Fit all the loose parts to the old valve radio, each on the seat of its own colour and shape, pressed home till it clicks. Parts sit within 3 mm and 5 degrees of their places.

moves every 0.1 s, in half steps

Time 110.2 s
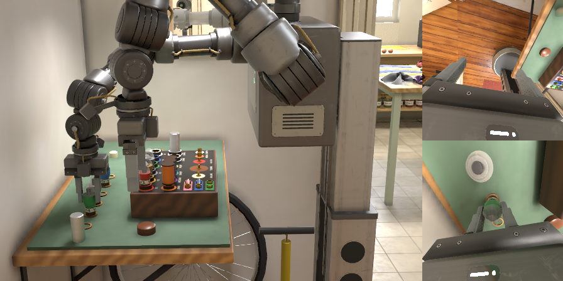C517 R416645603500600500600500501036e447547648 L464594505500600500499500600110e479479547

R508430512
R519412524
R534404541
R547412556
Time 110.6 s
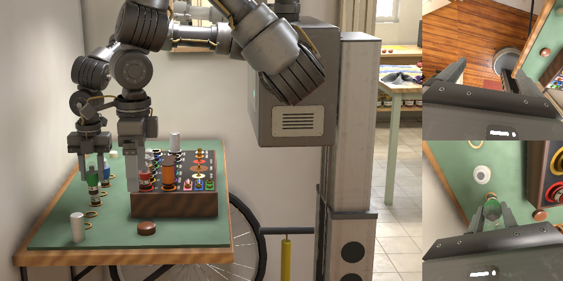C517 R419629607499600500600501501036e447535656 L464594505500600500499500600110e479479547

R556422568
R562430575
R565440578e524448595
R566448580e529452592
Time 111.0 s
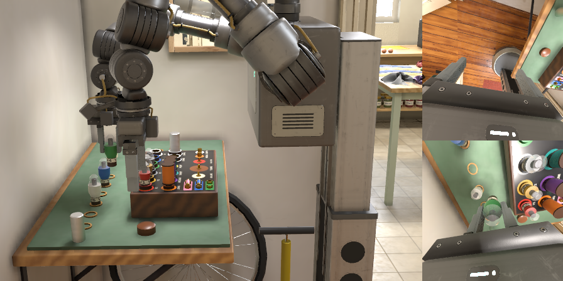C517 R431615622499600500600501501036e451523676 L464594505500600500499500600110e479479547

R568450581e537446589
R570452582e545442585
R570464582e547454584
R566484579e542478582
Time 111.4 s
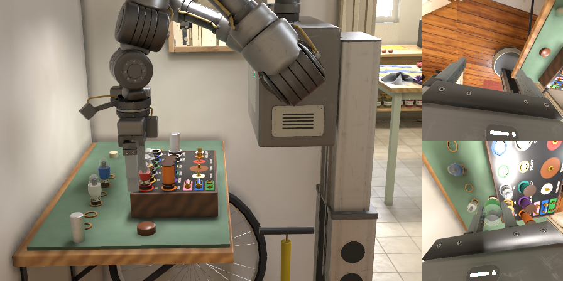C517 R444606638499600500600501501036e459513693 L464594505500600500499500600110e479479547

R554516565e526508566
R541546550e508534546
R525568531e494548528
R511574515e486552510
